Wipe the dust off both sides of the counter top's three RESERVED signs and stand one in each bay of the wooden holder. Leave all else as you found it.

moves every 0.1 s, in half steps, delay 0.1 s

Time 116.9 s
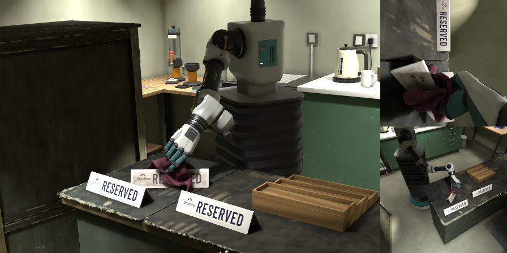C514 R480630637436576505491499400019t514523624i515572625m506543569r490540565l478540557e509612735

R500516504t501494500m500500506r500500502l500500502
R500516504m500501507r500500501
R500518506t501501500m500501508l501499502
R498518506t501508499i501494499m500500504r500500499l501499500
R498520504t501513498i501489498m500500499r500500497l501500498
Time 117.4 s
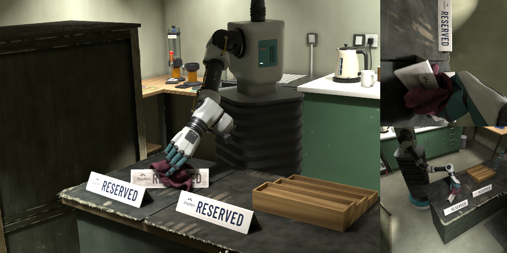C514 R480631637436576504492498400020t515523624i515573625m506543571r490540566l479539559e509613736

R498520504t501513498i502487498m500500497
Rm500500497r500500497l501500497
Rm500500497r500500497l501501498
Rt501509499i501492499m500500497r500500497l501501498
Rm500501497r500500497l500500498
Rt502510498i501492498r500500497l500500498
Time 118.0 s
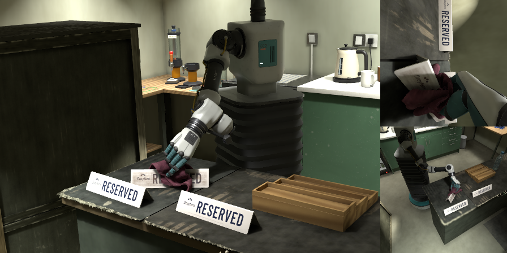C514 R480632637436577505491499400015t514526624i516567625m506545564r490540561l479540555e510613736

Rt502511498i501491498l500500498
Rr500501497l500501498
hold
Rl500501499
Rr499501499l500501499
hold
Rr499501499
Rr500501499
hold
Rr500501499
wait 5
R540512502
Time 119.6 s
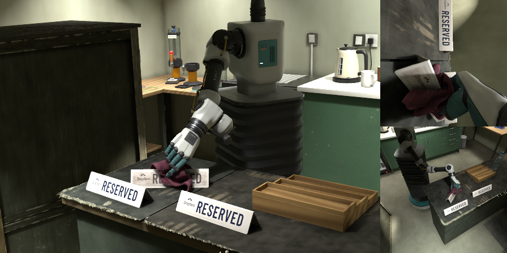C514 R480632637436577504492499400015t514526624i515567625m506546563r490543556l478542551e509613736

R583510497
R617510494
R622510492
R608510495
R581510497
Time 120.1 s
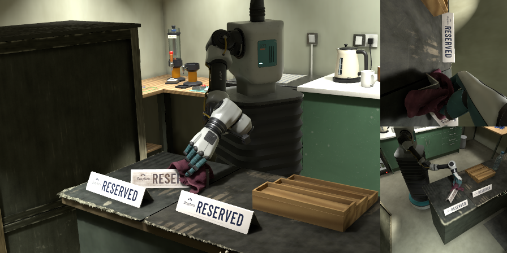C514 R503632635436576505491499400014t513527624i515567625m506546563r490543556l478542551e527613733

R546510499
R514510503
R480510507t503511498i501490498
R449510509
R415510513
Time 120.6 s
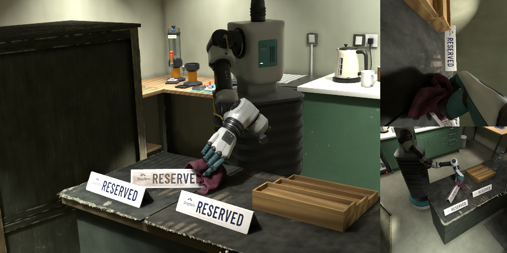C514 R505632635436576504492499400014t514527624i515566625m506546563r490543556l478542551e528613733

R390510515
R376510518
R374510517
R373510519
R376508518
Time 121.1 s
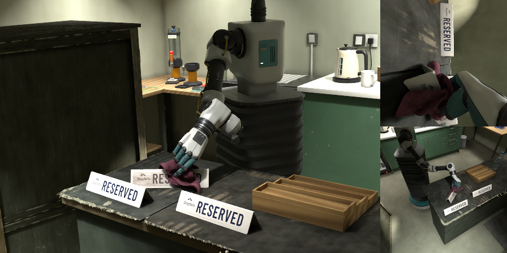C514 R477632637436576505492499400014t514527624i515566625m506546563r490543556l478542551e507612736

R383508517
R392508516
R414510514
R439508512
R466508510
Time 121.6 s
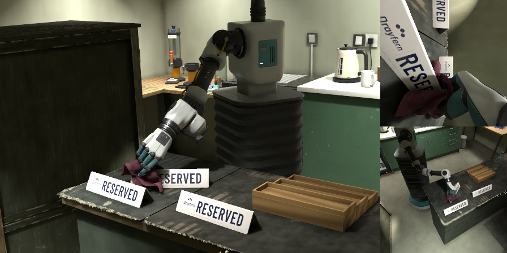C514 R455632639436576505492499400014t514527624i515566625m506546563r490543556l478542551e492607739

R489510506
R520510504
R552510500
R586510496t503512497i502490497
R611510494
